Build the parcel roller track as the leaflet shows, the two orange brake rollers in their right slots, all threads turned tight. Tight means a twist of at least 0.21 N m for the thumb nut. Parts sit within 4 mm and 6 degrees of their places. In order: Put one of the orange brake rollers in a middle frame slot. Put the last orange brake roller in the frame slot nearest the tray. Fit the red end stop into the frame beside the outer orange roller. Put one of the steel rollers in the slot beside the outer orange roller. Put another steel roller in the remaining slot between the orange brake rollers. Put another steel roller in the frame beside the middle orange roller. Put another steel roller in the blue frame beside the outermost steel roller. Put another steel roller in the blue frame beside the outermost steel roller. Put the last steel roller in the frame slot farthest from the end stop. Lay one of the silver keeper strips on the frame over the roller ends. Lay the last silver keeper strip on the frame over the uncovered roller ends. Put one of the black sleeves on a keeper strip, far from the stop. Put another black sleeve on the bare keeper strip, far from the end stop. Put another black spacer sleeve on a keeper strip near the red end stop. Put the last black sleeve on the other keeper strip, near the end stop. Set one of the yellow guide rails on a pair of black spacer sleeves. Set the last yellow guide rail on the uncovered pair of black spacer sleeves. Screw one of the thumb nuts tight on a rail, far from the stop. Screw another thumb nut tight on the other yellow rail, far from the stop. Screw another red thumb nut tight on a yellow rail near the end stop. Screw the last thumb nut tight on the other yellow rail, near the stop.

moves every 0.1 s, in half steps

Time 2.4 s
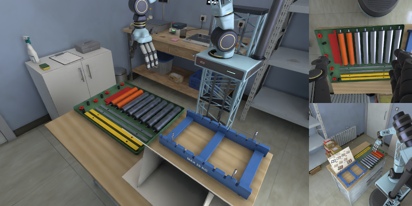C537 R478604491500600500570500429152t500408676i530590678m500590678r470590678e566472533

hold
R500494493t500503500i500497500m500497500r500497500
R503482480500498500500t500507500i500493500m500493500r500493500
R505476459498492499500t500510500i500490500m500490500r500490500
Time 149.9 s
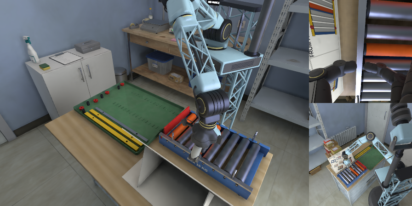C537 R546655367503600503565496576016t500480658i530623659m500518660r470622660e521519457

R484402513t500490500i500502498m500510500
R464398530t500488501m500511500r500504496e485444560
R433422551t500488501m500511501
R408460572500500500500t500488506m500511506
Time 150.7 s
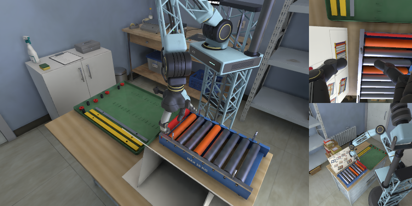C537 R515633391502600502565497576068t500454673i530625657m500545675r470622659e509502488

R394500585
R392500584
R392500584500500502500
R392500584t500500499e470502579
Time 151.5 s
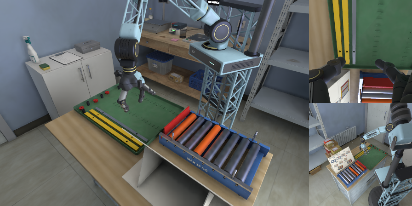C537 R468634428502600501564498577074t500450676i530625657m500547678r470622659e496502521

R392500584
R392500584500500502500
R397510579
R405526575500500502500
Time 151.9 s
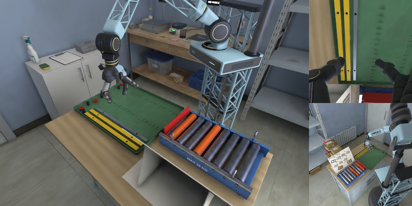C537 R445634446501600500564499577074t500450676i530625657m500547678r470622659e491506534

R429552554
R460576529e468552511
R485590511
R497590503
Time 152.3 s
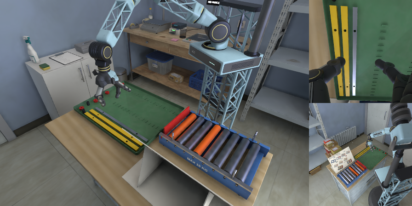C537 R434649454501600500564499577074t500450676i530625657m500547678r470622659e485517537

R502576499
R502560499
R502536499
R502514500
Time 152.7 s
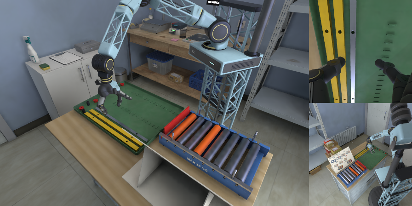C537 R434662454501600500564499577074t500450676i530625657m500547678r470622659e481524535

R502502500
hold
hold
hold
R518504492500498500500
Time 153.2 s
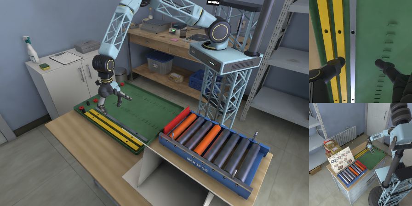C537 R434663454500600500564500577074t500450676i530625657m500547678r470622659e481524534

R537510483502498499500
R551514476
R556514473502500499500
R556516475503500497500
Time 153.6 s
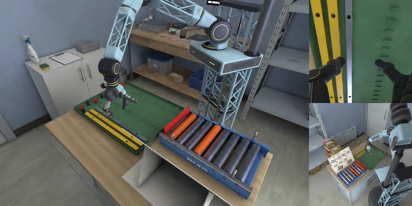C537 R444665450501600502563498578074t500450676i530625657m500547678r470622659e482523529

R551518478505500497500
R535524484
R518524494
R514516510
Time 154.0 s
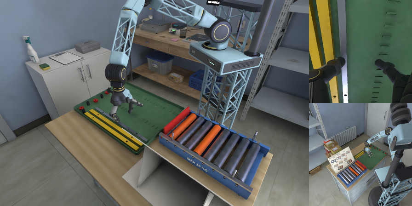C537 R452670446502600504563496578074t500450676i530625657m500547678r470622659e483524524

R519506523
R523500531
R523500531t500501500
R522502528
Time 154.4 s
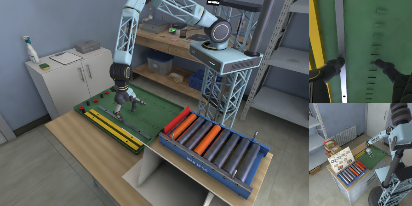C537 R456671451502600503563496578075t500449676i530625657m500547678r470622659e484520527

R521500524t500502500e503490519
R509496513
R497492497t500501500m500498498r500503497
R481496477t500502500m500497500r500502498
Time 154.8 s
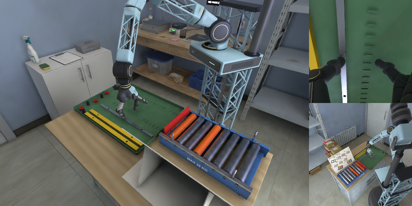C537 R459670454502600503563496578073t500450676i530625657m500547678r470622660e484519529

R472502464500500500500t500506499i500495504m500490499r500500499
R471508462t500511499i500493506m500484498r500497502
R475510467t500502497i500501499m500499495r500504496
R486506482t500502493m500503493
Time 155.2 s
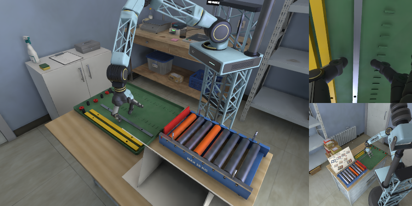C537 R453671448502600504563496577055t500456675i530620661m500535676r470616664e482524525

R495502495498500501500t500500493m500506494r500509492
Rt500500499i500501499m500501500r500507494
Rt500505499i500495505m500491498r500502498
Rt500501496i500501500m500498495r500505496
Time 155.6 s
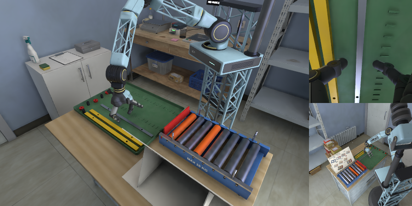C537 R452672446502600503563497578057t500458670i530623658m500538671r470621661e482525525

Rt500504490m500497489
Rt500505489m500497491
Rt500508492m500493495
Rt500507496m500491498
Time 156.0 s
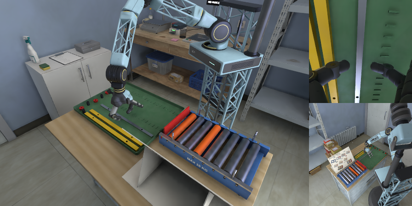C537 R452672446502600503563497578043t500465659i530623658m500532661r470623659e482525525

Rt500505499m500494500
Rt500504501m500495500
Rt500504501m500496500
Rm500499500
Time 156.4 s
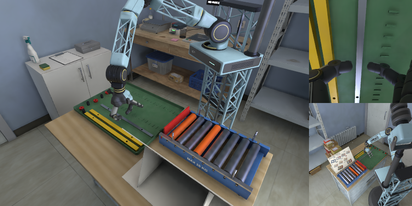C537 R452672446502600503563497578031t500471658i530623658m500525660r470623659e482525525

Rt500505499i500500499m500496498r500500499
Rt500501500i500502498m500499500r500502498
Rt500499500i500502498
Rt500502499i500502498m500495498r500503498
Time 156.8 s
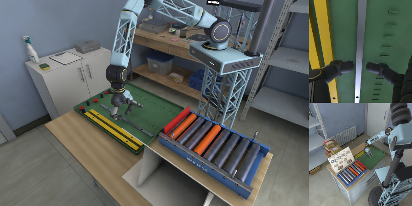C537 R452672446502600503563497578026t500473658i530621660m500523660r470621660e482525525

Rt500501500i500504497m500501500r500504496
Rt500502500i500505496r500503497
Ri500504496m500503501
hold
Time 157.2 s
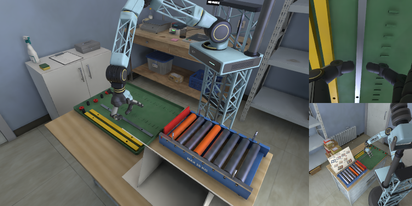C537 R452672446502600503563497578025t500474658i530624657m500523660r470624657e482525525

Ri500501499
Ri500504496
R500508500i500504496
R499516498498502501500
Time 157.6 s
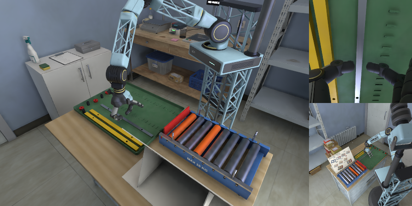C537 R452673446502600502563497577025t500475658i530622659m500523660r470624657e482525524

R499520498
R500518500500500502500i500504496
R500512502
R500508502
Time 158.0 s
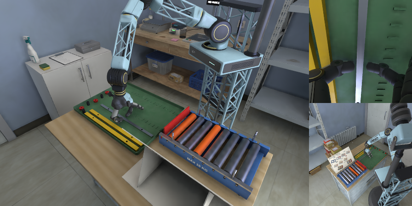C537 R452676446501600502564498577025t500475658i530622660m500523660r470624657e481527523

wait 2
Rt500502500i500503497m500499500
Rt500505500m500496500
hold
Rt500504500m500496500
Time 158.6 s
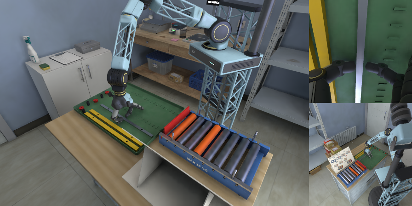C537 R452677446501600502564498577019t500478658i530621660m500520660r470624657e481527523

Rt500503500m500496500
Rt500503500m500496500
Rt500503500m500496500
Rt500504500m500496500
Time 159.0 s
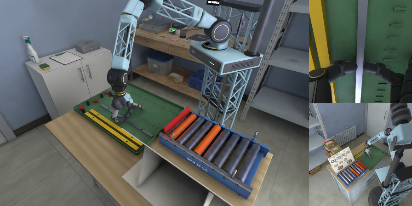C537 R452677446501600502564498577011t500481658i530621660m500516660r470624657e481527523

Rt500501500m500496501
Rt500498500m500496501
Rt500501498i500503497m500497498r500499501
Rt500504497i500501499m500495496r500495505
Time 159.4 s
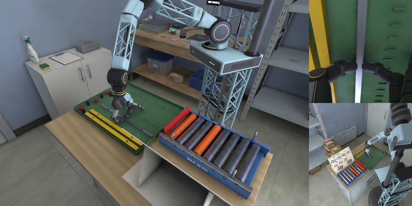C537 R452676446501600502564498577009t500481658i530620661m500513660r470624657e481527523

Rt500504498i500499500m500497497r500493506
Rt500505498i500499501m500495497r500493506
Rt500505498i500499500m500494497
Rt500506498i500500499m500493497r500495503
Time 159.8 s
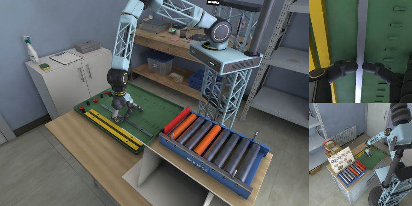C537 R452677446501600502564498577009t500482658i530616664m500514660r470617664e481527523

Ri500499501m500492496r500496503
R500498500t500506497i500492505m500491495r500495503
R500490500t500507497m500490495r500493504
R500478500i500497502m500489494r500494504
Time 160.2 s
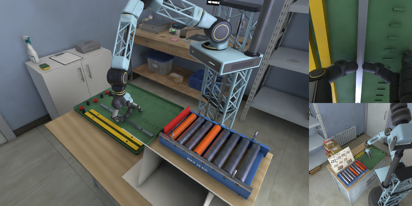C537 R452676446501600502564498577008t500482658i530609670m500514660r470610668e481527523

R500464500t500508496i500504497m500488494r500493504
R500452500i500506496m500487493r500493504
R500434500
R500412500t500510494i500502498m500486492r500495503
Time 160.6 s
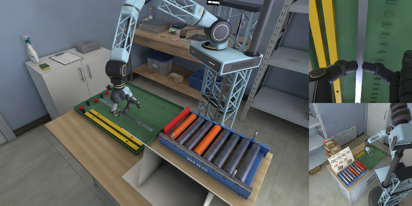C537 R452663446500600502564499577008t500482659i530609670m500514660r470602673e484520526

R506392500i500501499m500485492r500495503
R516384496i500500499r500495503e534436529
R547398487
R582424479
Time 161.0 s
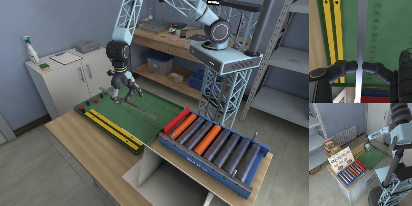C537 R459641444500600501564499577008t500482659i530604673m500514660r470597676e492506531

R610458472i500504497m500485491r500498500
R623484469
R626498468
R626500468499502498500
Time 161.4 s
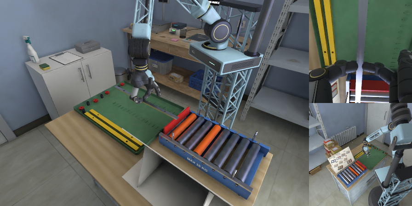C537 R485637437500600502564499577008t500482659i530602674m500514660r470595676e501494525

R628500468
R628500468
R626500468
R626498468500500500500
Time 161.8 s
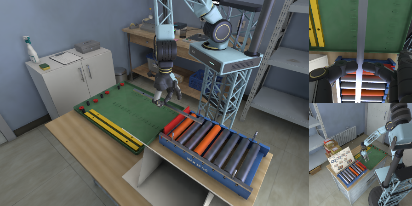C537 R509637431500600501564499576008t500482659i530602674m500514660r470595676e510488514

R627498470
R628498468
R626500468
R624498467499500498500
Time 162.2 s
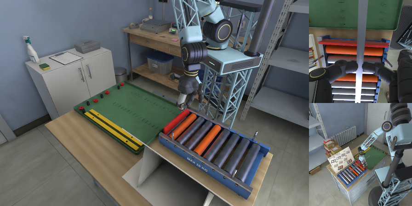C537 R540637424500600501565500576008t500482659i530602674m500514660r470595676e521483501

R625498470
R625498470e544498441
R625500470e546500439
R621500469500502500500e549502438
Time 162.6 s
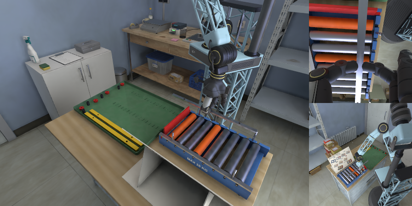C537 R568638417500600501565500576008t500482659i530602674m500514660r470595676e532482487

R606506473e544506441
R586516478
R555528487
R529530493
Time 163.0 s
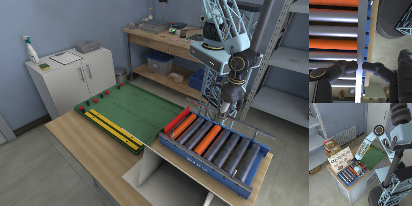C537 R583641413499600501566500575008t500482659i530602674m500514660r470595676e540484475

R511518499
hold
R500500502
R500500500498500500500
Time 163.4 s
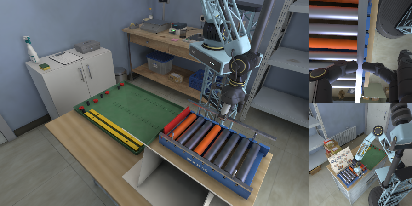C537 R585644413500600500566500576008t500482659i530602674m500514660r470595676e541486472

hold
hold
R506502510
R511506515
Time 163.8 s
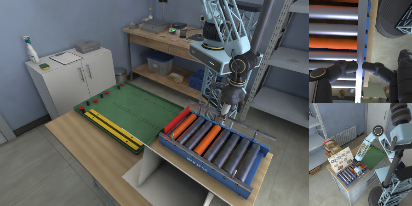C537 R586644414500600500566500576008t500482659i530602674m500514660r470595676e541486472

R515508516500498500500
R513506516
R508504510
hold
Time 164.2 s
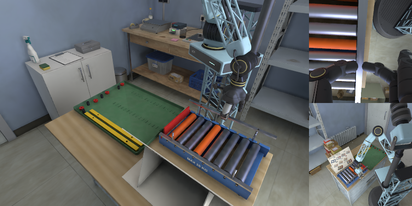C537 R588646416500600500565500576008t500482659i530602674m500514660r470595676e543485472

hold
hold
R500502500
R500506500
R500510500
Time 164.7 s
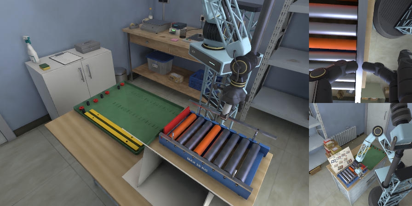C537 R588647416500600500565500576008t500482659i530602674m500514660r470595676e543486471

R500510500
hold
R498500501
hold
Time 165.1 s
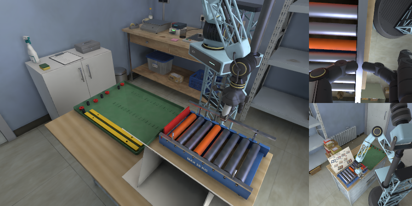C537 R588648416500600500565500576008t500482659i530602674m500514660r470595676e543486470

hold
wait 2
R500500500
R500508500
R502518500
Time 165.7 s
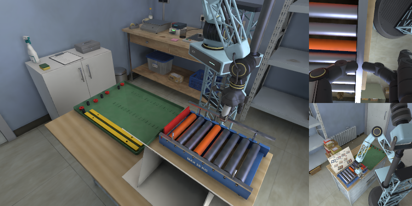C537 R588650416500600500565500576008t500482659i530602674m500514660r470595676e543487469

R500522500
R500520500
R500510502
R500502502
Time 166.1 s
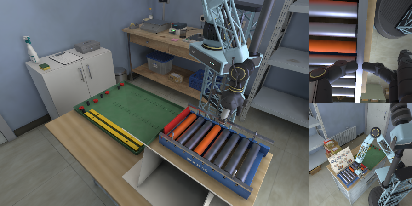C537 R588653416500600500565500576008t500482659i530602674m500514660r470595676e543489466

hold
hold
R500510500
R500522500
R500528500
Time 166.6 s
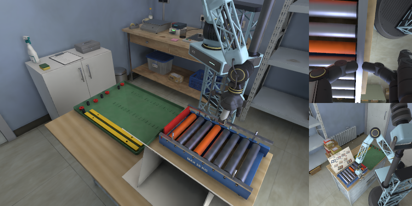C537 R588656416500600500565500576008t500482659i530602674m500514660r470595676e543491464

R500528500
R500526502
R500524502
R500514500
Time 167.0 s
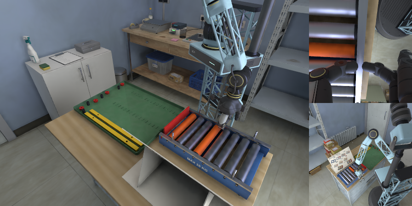C537 R587662416500600500565500576008t500482659i530602674m500514660r470595676e544494460

hold
hold
Rt500508496i500505497m500488494r500499501
Rt500503499i500502499m500496498r500499500
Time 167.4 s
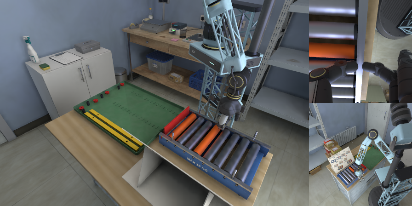C537 R588662416500600500565500576008t500482659i530602674m500514661r470595676e545494460

Rt500499500i500501500m500501500r500500499
Rr500501500
Rt500498500m500501500r500501500
Rt500498500m500502500r500502499
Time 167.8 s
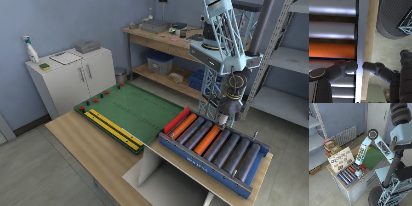C537 R588662416500600500565500576010t500481659i530603674m500515661r470596676e545494460

Ri500511493m500503500r500514492
Rt500499499i500516488r500520488
Rt500500499i500515489r500518489
Ri500510492m500500499r500512492
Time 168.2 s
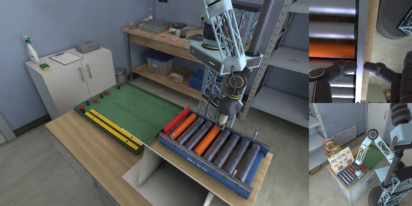C537 R588662416500600500565500576013t500480658i530614666m500517661r470613666e545494460

R500496502i500509493r500508495
R500478500i500509492r500506495
R500454500t500499500i500505495m500502500r500506496
R500428500t500496500i500503497m500505500
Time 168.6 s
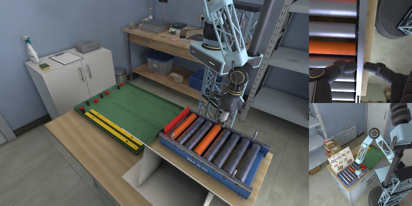C537 R588657416500600500565500576013t500480658i530623658m500517660r470621659e544491463

R495410503500502500500
R474404506500504500500
R448408512502508500500
R413436519502512499500
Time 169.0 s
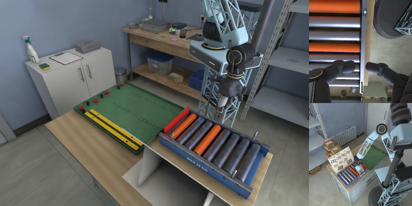C537 R580635418499600500568501573021t500477658i530624657m500521660r470624657e542480481

R384472526500516498500
R368494531500520498500
R365500530502520500500
R367500530502520500500
